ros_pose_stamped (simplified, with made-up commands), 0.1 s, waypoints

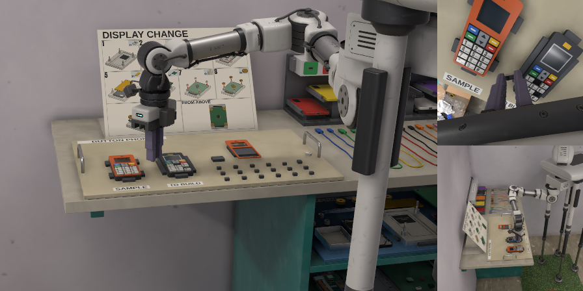R 708 148 57, 1 0 -100, 28 -96 0, 14. Base. Camera -525 1120 633, 68 -65 -33, -68 -73 3
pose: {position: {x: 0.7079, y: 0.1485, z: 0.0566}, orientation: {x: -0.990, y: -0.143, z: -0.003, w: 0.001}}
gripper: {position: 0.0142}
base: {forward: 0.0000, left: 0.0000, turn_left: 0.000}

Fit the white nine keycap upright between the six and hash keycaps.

pose: {position: {x: 0.6735, y: 0.1061, z: 0.0530}, orientation: {x: -0.990, y: 0.142, z: 0.000, w: -0.001}}
gripper: {position: 0.0101}
base: {forward: -0.0004, left: -0.0002, turn_left: 0.000}
